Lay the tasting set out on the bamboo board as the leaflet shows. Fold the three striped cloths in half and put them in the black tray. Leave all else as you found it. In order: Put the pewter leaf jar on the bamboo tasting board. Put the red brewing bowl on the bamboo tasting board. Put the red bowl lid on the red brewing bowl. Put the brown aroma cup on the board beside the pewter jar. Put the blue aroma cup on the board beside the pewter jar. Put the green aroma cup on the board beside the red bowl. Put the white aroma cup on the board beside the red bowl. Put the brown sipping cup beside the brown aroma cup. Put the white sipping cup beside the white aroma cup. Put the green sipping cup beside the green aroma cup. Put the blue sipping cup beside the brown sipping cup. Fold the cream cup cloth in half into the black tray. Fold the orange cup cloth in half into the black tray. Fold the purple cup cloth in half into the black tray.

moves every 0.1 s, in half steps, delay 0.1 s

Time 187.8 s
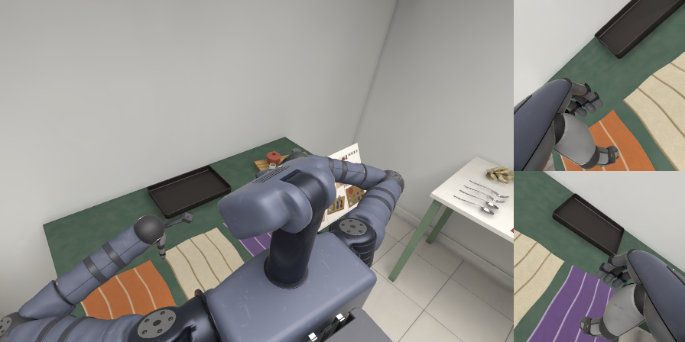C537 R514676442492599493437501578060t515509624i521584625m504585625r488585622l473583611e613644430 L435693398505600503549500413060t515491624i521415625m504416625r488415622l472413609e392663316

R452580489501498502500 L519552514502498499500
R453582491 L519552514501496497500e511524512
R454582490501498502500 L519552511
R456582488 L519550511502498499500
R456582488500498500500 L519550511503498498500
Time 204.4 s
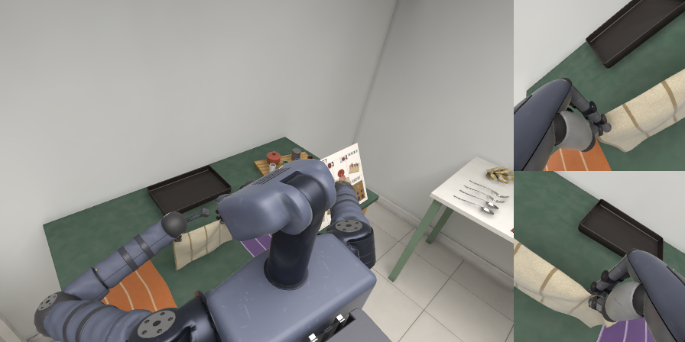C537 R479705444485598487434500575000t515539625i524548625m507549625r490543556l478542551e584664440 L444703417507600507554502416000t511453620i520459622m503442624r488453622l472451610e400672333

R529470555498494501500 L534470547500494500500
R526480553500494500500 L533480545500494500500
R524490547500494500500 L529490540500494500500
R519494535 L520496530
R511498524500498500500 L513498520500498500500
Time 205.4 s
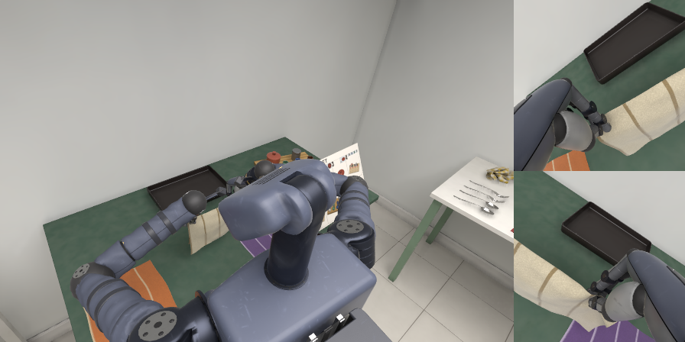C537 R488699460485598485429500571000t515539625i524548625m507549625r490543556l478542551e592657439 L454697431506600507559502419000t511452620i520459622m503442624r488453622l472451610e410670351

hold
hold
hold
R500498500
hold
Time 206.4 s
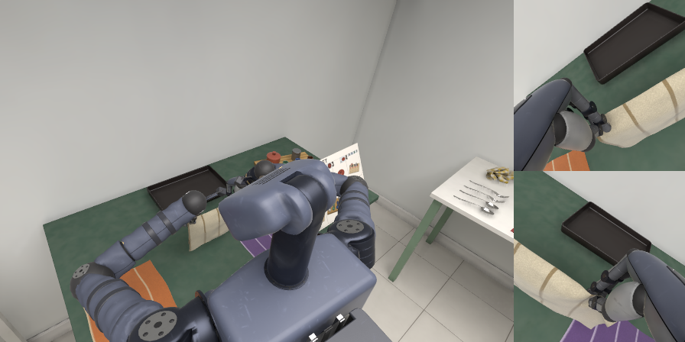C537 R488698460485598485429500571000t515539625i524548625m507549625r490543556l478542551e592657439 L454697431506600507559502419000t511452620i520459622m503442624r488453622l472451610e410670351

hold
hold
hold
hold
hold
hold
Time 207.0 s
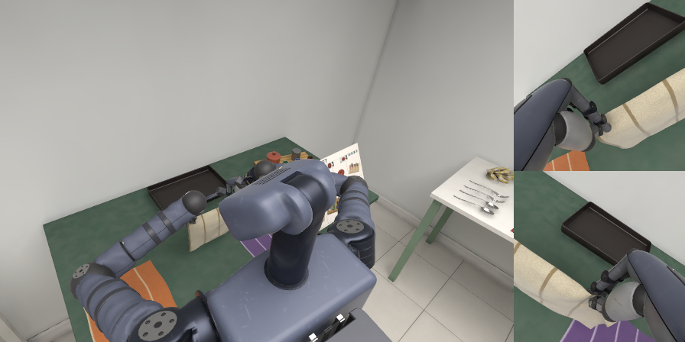C537 R488698460485598485429500571000t515539625i524548625m507549625r490543556l478542551e592657439 L454697431506600507559502419000t511452620i520459622m503442624r488453622l472451610e410670351

hold
hold
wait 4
Re504484502
Re502466506
Re504458507
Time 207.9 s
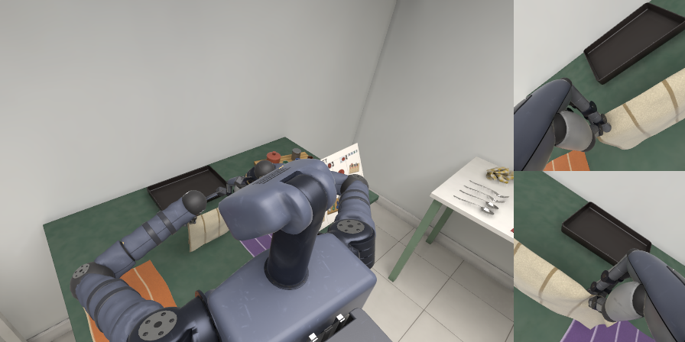C537 R488698460485598485429500571000t515539625i524548625m507549625r490543556l478542551e592656439 L454697431506600507559502419000t511452620i520459622m503442624r488453622l472451610e410670351

R500500500e500454507
Re499458506
Re496458505
Re498458504
Re493458504 L502498499
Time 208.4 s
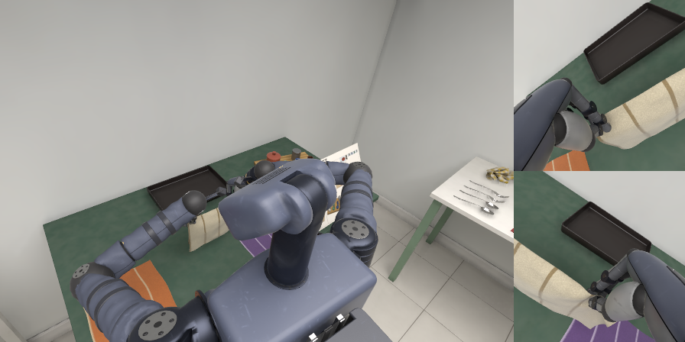C537 R488699460485598485429500571000t515539625i524548625m507549625r490543556l478542551e592644441 L454698431506600507559502419000t511452620i520459622m503442624r488453622l472451610e410670351

Re492458503 Le500500500
hold
L500500500
hold
hold
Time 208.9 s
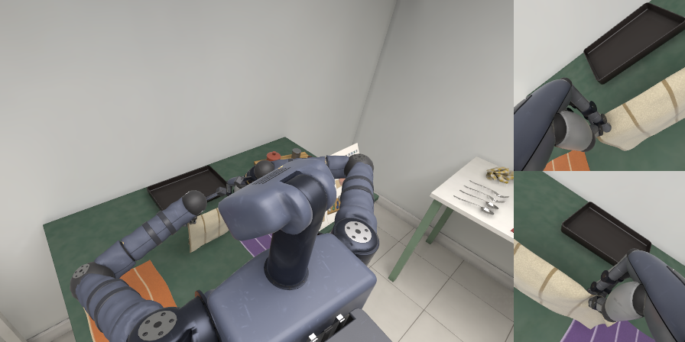C537 R487699460485598485429500571000t515539625i524548625m507549625r490543556l478542551e591636441 L454697431507600507559502419000t511452620i520459622m503442624r488453622l472451610e410670351

B502500500
B509500499
B521500497
B535500495
B546500493
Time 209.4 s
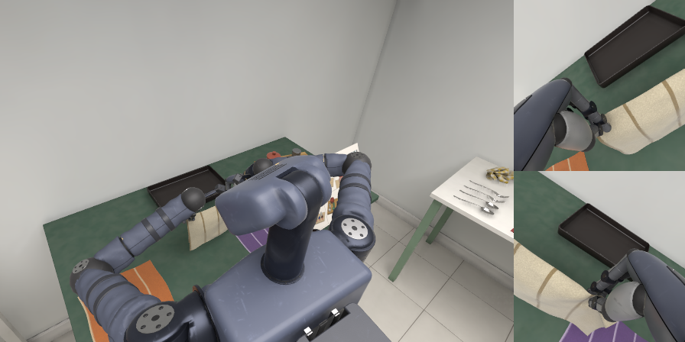C537 R485698465485598486430500571000t515539625i524548625m507549625r490543556l478542551e589637445 L452696435506600507559502419000t511452620i520459622m503442624r488453622l472451610e408670355

B554500492
B560499491
B561499491
B559499492
B554500494
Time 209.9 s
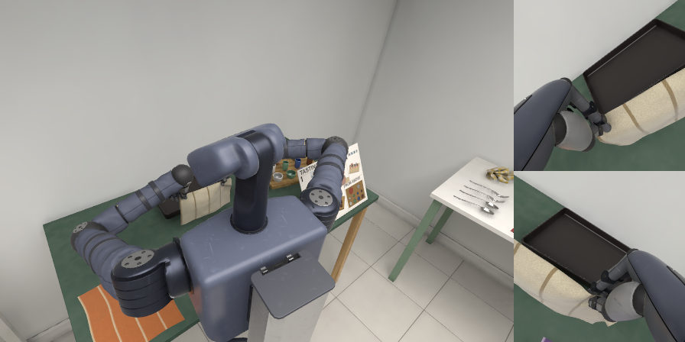C537 R473699493485598486432500573000t515539625i524548625m507549625r490543556l478542551e578637468 L439697465507600506556502417000t511452620i520459622m503442624r488453622l472451610e393670384

B546500495
B535500495
B523500496
hold
hold
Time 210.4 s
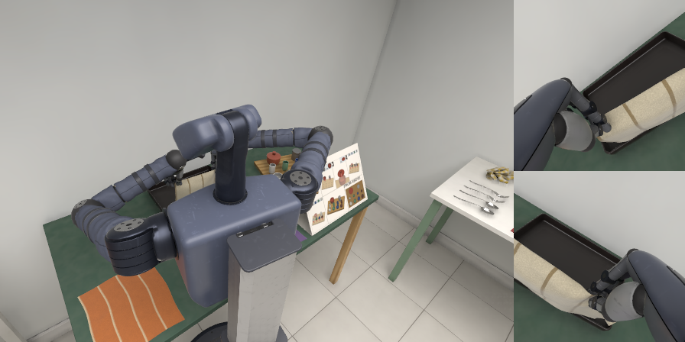C537 R466699512485598485433501574000t515539625i524548625m507549625r490543556l478542551e569637487 L431698484507600506554501416000t511452620i520459622m503442624r488453622l472451610e383670406

hold
hold
hold
hold
hold
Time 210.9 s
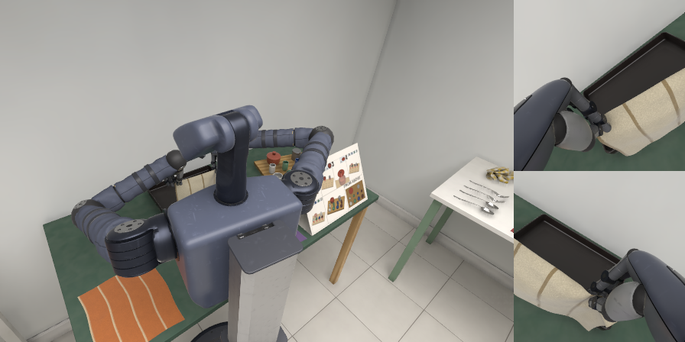C537 R466699511484598486433500574000t515539625i524548625m507549625r490543556l478542551e569637487 L431697483507600506555502416000t511452620i520459622m503442624r488453622l472451610e383670406

hold
hold
hold
hold
hold
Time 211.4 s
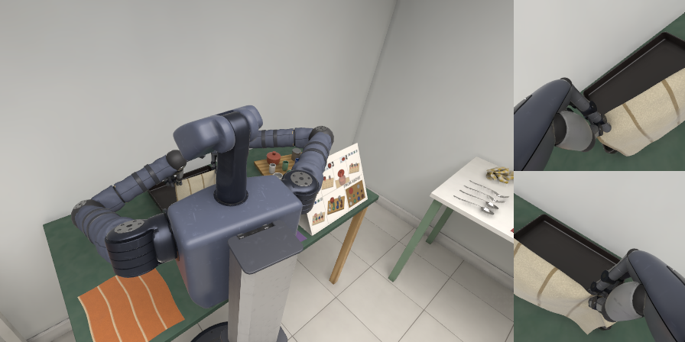C537 R466699511484598486433500574000t515539625i524548625m507549625r490543556l478542551e569637487 L431697483507600506555502416000t511452620i520459622m503442624r488453622l472451610e383670406

hold
hold
hold
hold
hold
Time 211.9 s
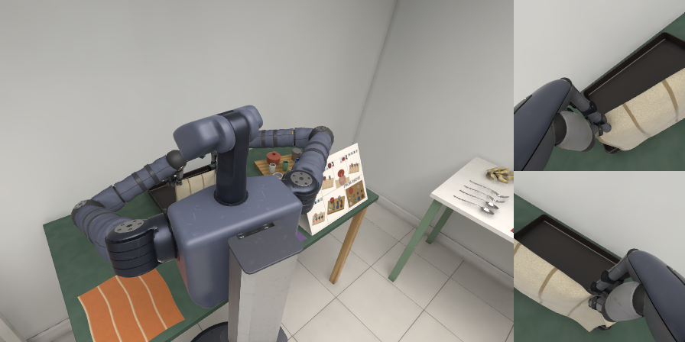C537 R466699511484598486433500574000t515539625i524548625m507549625r490543556l478542551e569637487 L431697483507600506555502416000t511452620i520459622m503442624r488453622l472451610e383670406

hold
hold
hold
hold
hold
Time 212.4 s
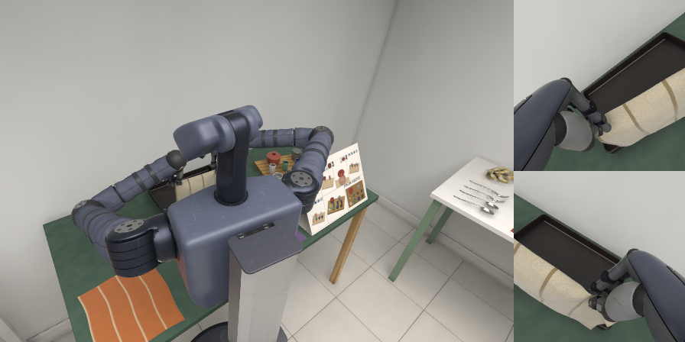C537 R466699511484598486433500574000t515539625i524548625m507549625r490543556l478542551e569637487 L431697483507600506555502416000t511452620i520459622m503442624r488453622l472451610e383670406

hold
hold
hold
hold
hold
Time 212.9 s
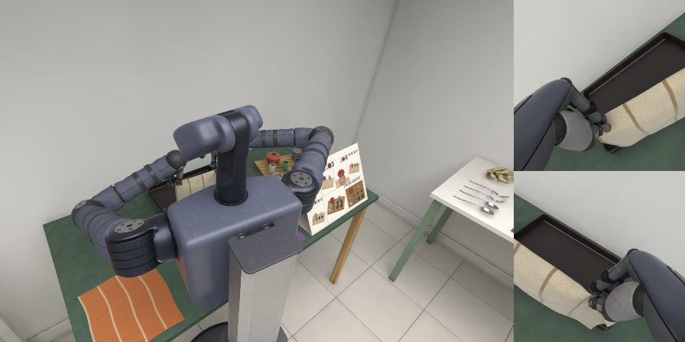C537 R466699511484598486433500574000t515539625i524548625m507549625r490543556l478542551e569637487 L431697483507600506555502416000t511452620i520459622m503442624r488453622l472451610e383670406

hold
hold
hold
R499512498 L499512498
R499526498 L497526499
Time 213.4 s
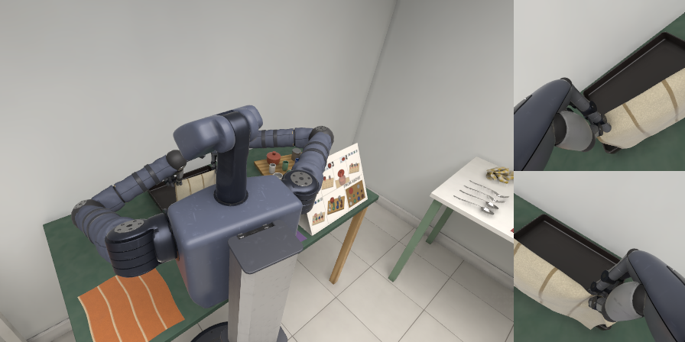C537 R466699511484598486433500574000t515539625i524548625m507549625r490543556l478542551e569637487 L431697483507600506555502416000t511452620i520459622m503442624r488453622l472451610e383670406

R494536506 L493538507
R487540516 L487540516
R477540530 L477538530
R469536540 L469536540
R463534546 L463534546
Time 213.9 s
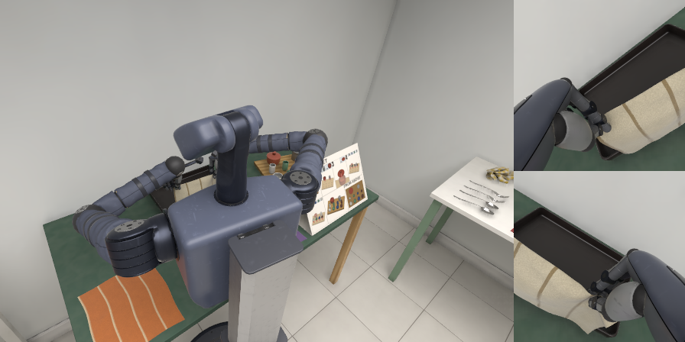C537 R462709515485598486433500574000t515539625i524548625m507549625r490543556l478542551e564641488 L427707488507600506555501416000t511452620i520459622m503442624r488453622l472451610e383673404

R463532549 L462532547
R461532550 L460532548e507496510
R461534550 L463534549
R463536546 L463534546
R469534540 L469534540
